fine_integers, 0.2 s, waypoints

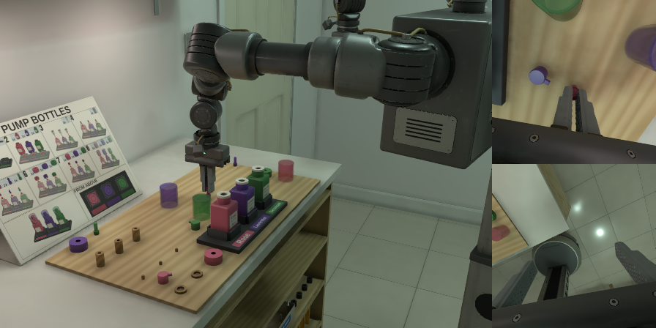R 489 -311 298, 0 0 -100, 0 -100 0, 110. L 596 201 42, 0 0 -100, 97 26 0, 7. Base. Camera -285 1118 595, 59 -72 -36, -77 -63 0
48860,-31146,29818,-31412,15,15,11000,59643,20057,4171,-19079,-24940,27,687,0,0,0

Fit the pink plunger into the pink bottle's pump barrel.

48852,-31143,29829,-31412,15,10,11000,59191,20437,7253,-19080,-24960,23,0,0,0,1
